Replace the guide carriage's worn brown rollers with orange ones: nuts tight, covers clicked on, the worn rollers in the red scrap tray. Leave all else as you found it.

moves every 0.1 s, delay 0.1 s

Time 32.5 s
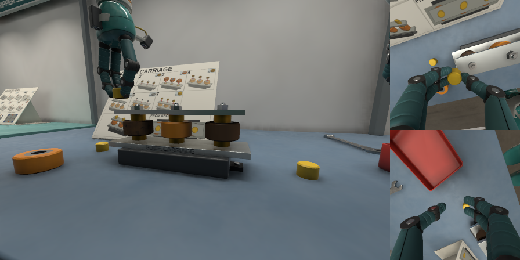C509 R564489295500600500428500430033t500474646i512524647m488525647e621446250 L459493326498600502581503441016t500518645i512486646m488484646e393445300

L454516513
L454516513
L455517514t500490497
L456521513
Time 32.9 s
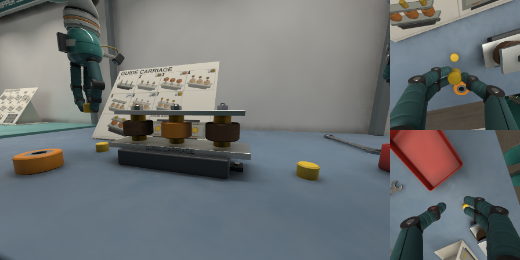C509 R564489295500600500428500430033t500474646i512524647m488525647e621446250 L438500331498600502581503441016t500518645i512485646m488484646e380449288

L460527512501500501500
L466532511
L476535507
L486534504
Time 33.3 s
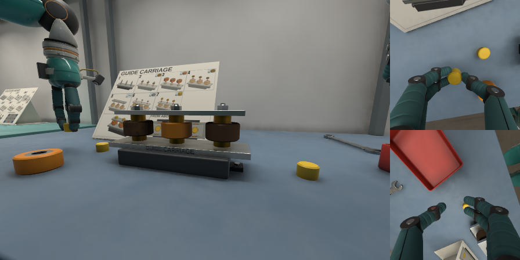C509 R564489295500600500428500430033t500474646i512524647m488525647e621446250 L423511336497600502581504441016t500518646i512486646m488484646e375450279

L494527502
L499517501
L501508500
hold
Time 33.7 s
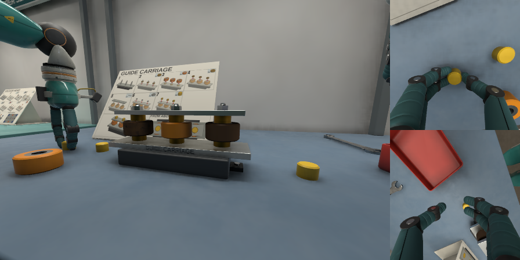C509 R564489295500600500428500430033t500474646i512524647m488525647e621446250 L419523337497600502581504441016t500518646i512486646m488484646e374452279

L500500500
hold
Rt500499500i500501500
Rt500493502i500507502m500507502
Rt500481504i500522504m500522504
Rt500461502i500539502m500539502
Rt500458498i500541498m500541498
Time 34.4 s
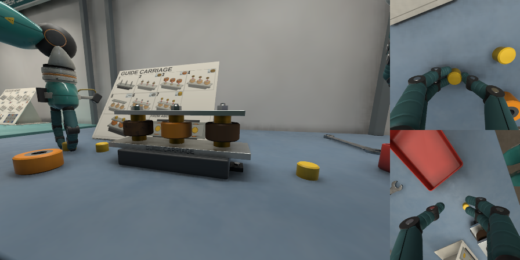C509 R564489295500600500428500430046t500468648i512531649m488531649e621446250 L420523337497600503581504441016t500518646i512485646m488484646e374452279

Ri500527496m500527496
Ri500516496m500516496
Rt500493498
hold
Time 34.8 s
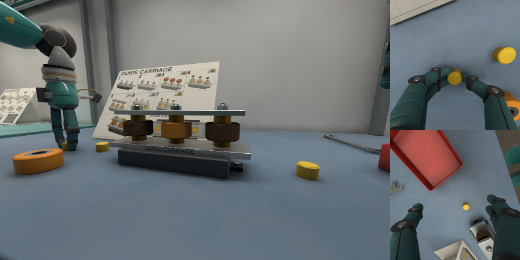C509 R563489295500600500428500430125t500428646i512569647m488570647e621446250 L420523337497600503581504441016t500518646i512485646m488484646e374452279

Rt500498500
R498500500t500505500i500496500m500496500 Lt500493497i500505498m500506498
R492500502t500513500i500488500m500488500 L500501500t500498499i500502499m500502499
R483500505i500488500m500488500 Lt500501500i500499500m500499500
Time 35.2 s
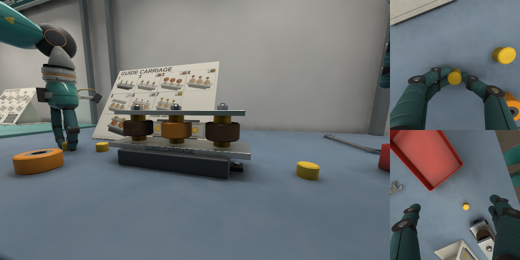C509 R563489295500600500428500430126t500424646i512573647m488573647e621446251 L420523337497600503581504441016t500518646i512485646m488484646e374452279

R471500509t500510500i500489500m500489500 Lt500502500i500498500m500498500
R462499512t500507500i500489500m500489500 L500500500t500503500i500497500m500497500
R457499513t500506500i500489500m500489500 L500497500t500505500i500496500m500496500
R455499513t500506500i500489500m500489500 L500492500t500513500i500485500m500487500
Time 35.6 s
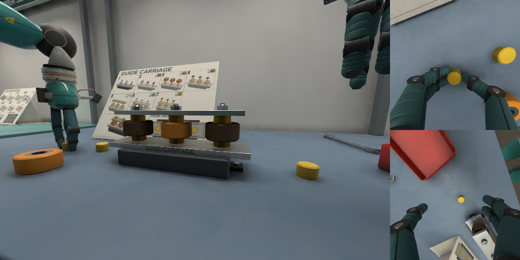C509 R552489298501600500428500430102t500439646i512558647m488558647e614445260 L420523337497600503581504441020t500520646i512483646m488482646e374452279

R455499513t500506500i500489499m500489499 L500487500t500519500i500479500m500480500
R454500513t500507499i500489494m500489494e463493525 L500485500t500524500i500474500m500475500
R455503513t500508500i500488490m500488490 L500487500t500519500i500480500m500480500
R455505513t500509499i500487485m500487485 L500490500i500487500
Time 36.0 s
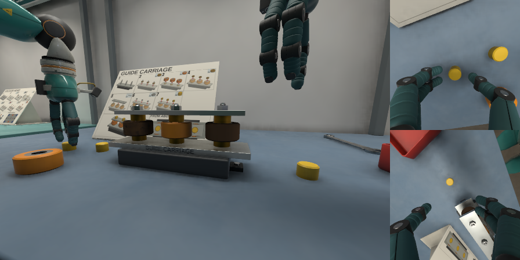C509 R532488304501600500428500430081t500447646i512544646m488544646e598442273 L420518337497600503581504441056t500538646i512465647m488465647e374451278

R460511512t500509496i500489489m500489489 L500495500
R467518509t500509492i500490493m500490493 L500499500t500501500
R480520505t500509490i500491498m500491498
R491517502t500512487i500496499m500496499
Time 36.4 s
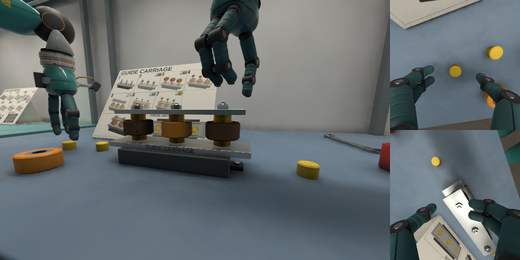C509 R514493309501600500428500430055t500458642i512530631m488530631e583443282 L420515337497600503581504441079t500549646i512452647m488453647e374451278

R498510501t500511491i500496500m500496500
Rt500509494
R500500500t500506498i500498500m500498500
Rt500502501i500499500m500499500
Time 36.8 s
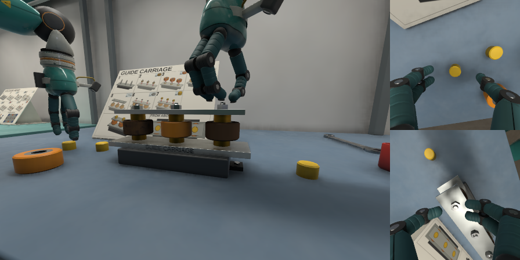C509 R512497310500600500428500430038t500470630i512524631m488524631e581446283 L420515337497600503581504441079t500549646i512452647m488452647e374451278

Rt500503500
Lt500504501i500496501m500496501
Lt500512502i500487502m500487502
Lt500521501i500481501m500481501
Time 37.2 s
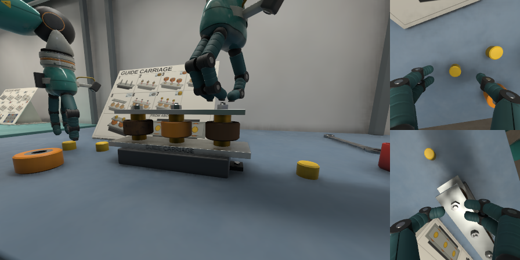C509 R512497310500600500428500430031t500475630i512523631m488523631e581446283 L420515337497600503581504441083t500551646i512450647m488450647e374451278

Rt500501500 Lt500519500i500482500m500482500
Lt500515498i500486498m500486498
Li500491498m500491498
Lm500495499
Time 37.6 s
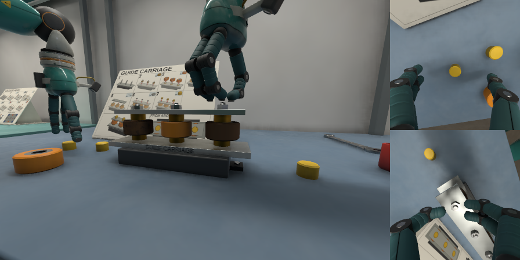C509 R512497310500600500428500430031t500476629i512523631m488523631e581446283 L420515337497600503581504441123t500571647i512431648m488431648e374451278

hold
L500499500t500496500i500504500m500505500
L502494499500503500500t500488500i500512500m500512500
L506487498500506499500i500512500m500512500
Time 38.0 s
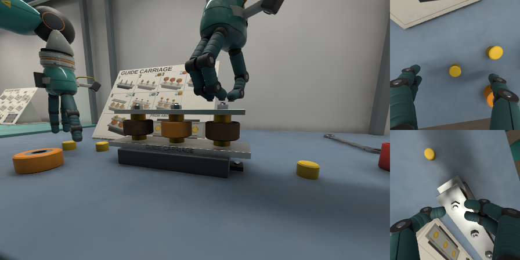C509 R512497310500600500428500430030t500476629i512523631m488523631e581446283 L420515337497600503580504441126t500573646i512429647m488429647e374451278

L516480495500510499500t500490499i500511499m500511499
L527475492499512500500t500493500i500511500m500511500
L536473490499512500500t500494500i500512500m500511500
L541475488499511500500t500494500i500512500m500512500e513495520
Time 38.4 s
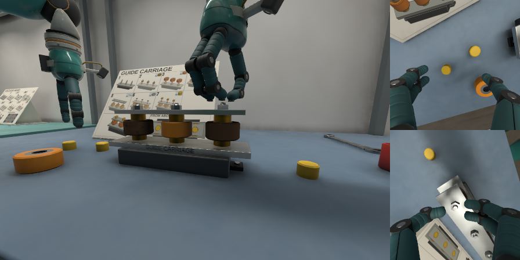C509 R512497310500600500428500430030t500476629i512523631m488523631e581446283 L428506334498600502571503429099t500560646i512444647m488444647e375450280

L542477487499511500500t500494500i500512498m500512498e516493522
L543478487499511500500t500493500i500512493m500512494
L544480487499511499500t500492500i500513488m500512488
L544481488499512499500t500491499i500512486m500512486
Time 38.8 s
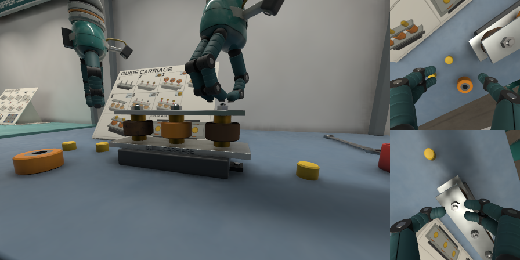C509 R512498310500600500428500430030t500476629i512523631m488523631e581446283 L447496329499600502558502418076t500552646i512459643m488459643e382448290

L544485487499513500500t500491495i500511490m500511489
L543492487499515500500t500491492i500510495m500510495e529493524
L534505490499515499500t500490488i500508498m500508498e521497517
L524517493499514499500t500488487e515503513
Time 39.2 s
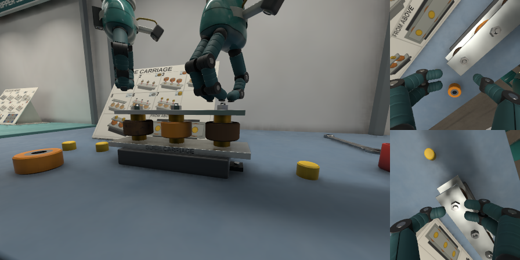C509 R512498310500600500428500430030t500476629i512523631m488523631e581446283 L464491324499600501542501409054t500542642i512471631m488471631e394445301

L513521496499512499500t500489491
L505518499500508500500t500492495
L501510500500504500500t500494499m500501500
Lt500498501
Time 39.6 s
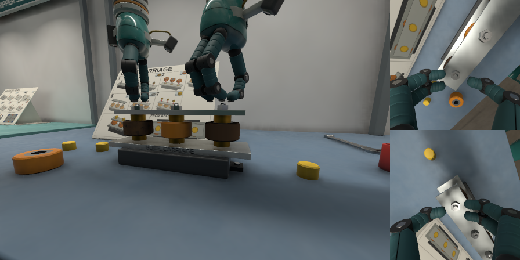C509 R512498310500600500428500430030t500476629i512523631m488523631e581446283 L471498322500600500525500403036t500529630i512477630m488476631e398447305

L500501500t500496500
hold
R500500500500501500500t500504500i500496500m500496500 Lt500496499i500504500m500504500
R500502500t500501499i500498499m500498499 L500502499t500496500
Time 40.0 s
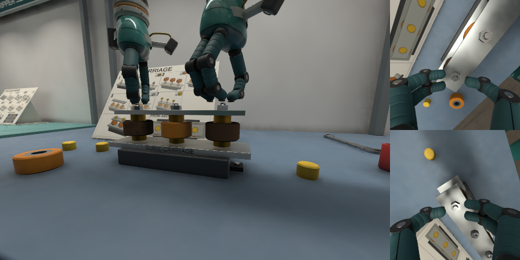C509 R512498310500600500428500430030t500476629i512523631m488523631e581446283 L471499322500600500524500403030t500525629i512477630m488477631e398448305

R500504500500502501500t500501500i500499500m500499500 L499504499t500496500i500504500
R501506500i500499500m500499500 L499506499500501500500t500499500i500501500m500501500
R501506501500501500500t500502499i500497499m500497499 L500506500t500501500i500501500m500501500
R500506501t500500501i500499500m500499500 L500505500t500501500
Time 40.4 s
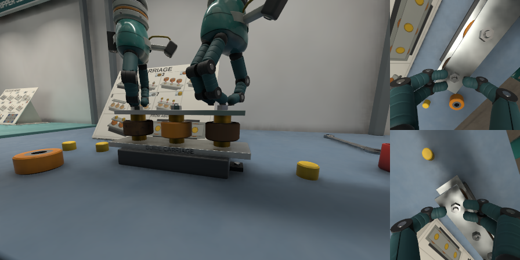C509 R512500310500600500427500432026t500477629i512521631m488521631e582447283 L471501321500600500523500403024t500521629i512480630m488480630e398448305

R499506500t500502499i500498499m500498499 L500505500t500498499i500503499m500503499
R499505499t500502501i500500501m500500501 L500505500t500499500i500501500m500501500
R500503500t500502499i500499500m500499500 L500504500t500498500m500499500
R500500500t500503499i500497499m500497499 L500500500i500499501m500499501
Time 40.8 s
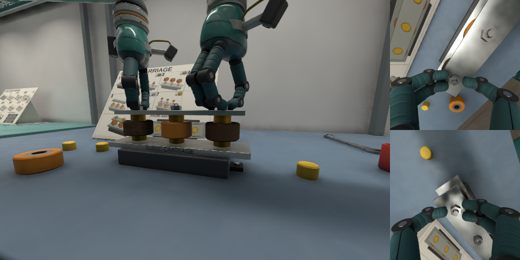C509 R512501310500600500426500432022t500479629i512519630m488519630e582448283 L471503321500600500523500403021t500521629i512482630m488482630e398449306

Rt500505498i500495499m500495499 Lt500499501m500499501
L500500501m500499501
Rt500504499i500497499 Lt500500501
hold
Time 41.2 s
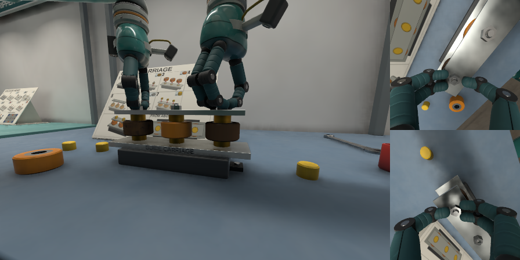C509 R512501310500600500426500432014t500484627i512515629m488515629e582448283 L471503321500600500523500403021t500520629i512481631m488481630e398449306

Rt500503499i500497499m500497499
R501500500t500499501i500500501m500500501
R501501500t500497502i500502502m500501501
R501502500
hold
R500500500t500496501i500505501m500505501 L500500500
Ri500506501
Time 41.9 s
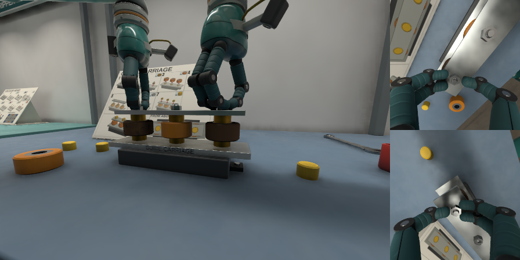C509 R512502310500600500426500432015t500483629i512515630m488515630e582448283 L471502322500600500523500403021t500520630i512481631m488481631e398449306

Rt500496501i500506501m500506501
Rt500497501i500505501m500504501
Rm500503501
Lt500501500
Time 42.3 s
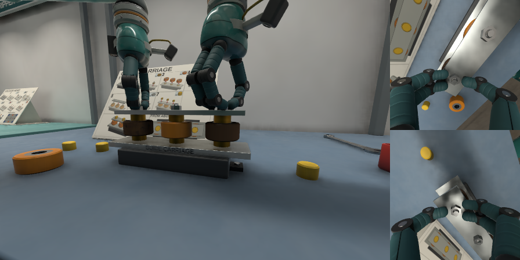C509 R512501310500600500426500432024t500479629i512520631m488520630e582448283 L471502321500600500523500403021t500520630i512481631m488481631e398449306

Rt500506500i500496500m500496500 Lt500495500i500505500m500505500
R500500500500501500500t500506500 L500500500500501500500
Ri500495500m500495500 L500500500500502500500i500505500m500505500
Rt500503500i500495500m500495500 Lt500497500i500505500m500505500
R501500500500499500500t500502500i500495500m500495500 L499500500500499500500t500502500i500502500m500503500
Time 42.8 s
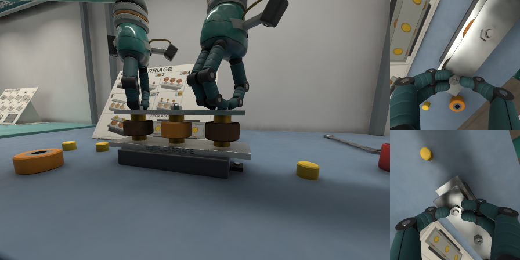C509 R512501310500600500426500433016t500484629i512517631m488517630e582448283 L471502321500600500522500402013t500516630i512486631m488485631e398449306

Rt500502500i500495500m500495500 Lt500497497i500503498m500503498
R500500500500499499500t500498500i500495500m500500499 L500501500500499500500t500492494i500507496m500506496
Rt500502498i500498499m500496498 Lt500490493i500508494m500507495
R500501500500499500500t500508494i500494496m500491495 L500500500500498500500t500493496i500507496m500504497
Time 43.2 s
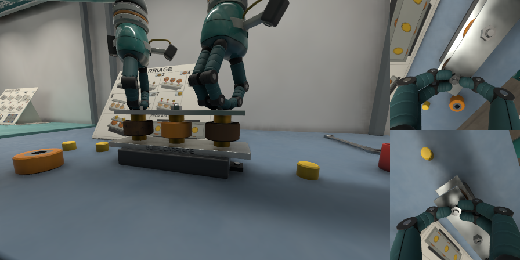C509 R512501310500600500427500432012t500485630i512512631m488515631e582447283 L471503321500600500523500403009t500515628i512488630m488489629e398449306

R500500500500496500500t500512492i500493494m500489494 L500499500500496500500m500505497
R501500500500491500500 L500499500500492500500t500492496i500509496m500507497
R500500500500486500500t500509496i500496498m500489495 L500500500500486500500t500491496
R500500500500477500500m500488495 L500500500500476500500t500490495i500510495m500508496
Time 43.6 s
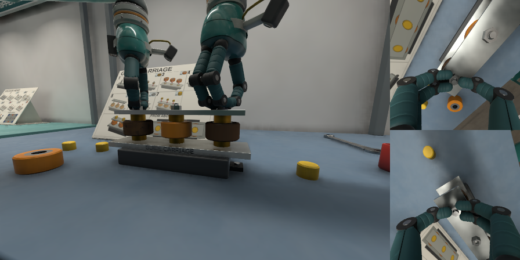C509 R512501310501600500430500429008t500486628i512509628m488515630e582448283 L471503321500600500527500404008t500514628i512488630m488489629e398449306

R500500501499461500500t500510495i500495498m500487494 L500500500499460499500
R499501500499449500500t500508496i500497499m500489495 L500500501499447499500t500493497i500508496m500506497e500495498
R499501500500445500500t500508495i500496498m500489494 L500500501500443500500
R499501500500444500500t500509495m500488494 L501500501500442500500t500492496
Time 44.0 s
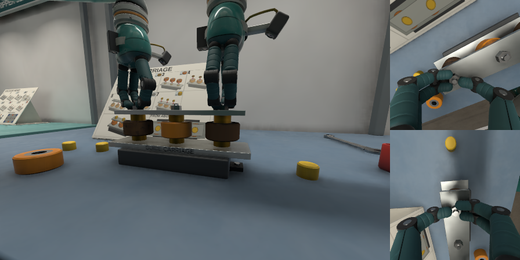C509 R512501310500600499469500405008t500487629i512508628m488515631e581451284 L471502321500600500568499427008t500514628i512488631m488489630e398448305

R499501499499444500500t500510494m500488493 L501500501500442500500i500509495m500507496
R499501499499444500500t500509495 L500500501500441500500t500490495i500510495m500508496e501493498
R499501499499445500500 L500501501500441499500
R499501498499445500500 L500501502500442499500t500491496
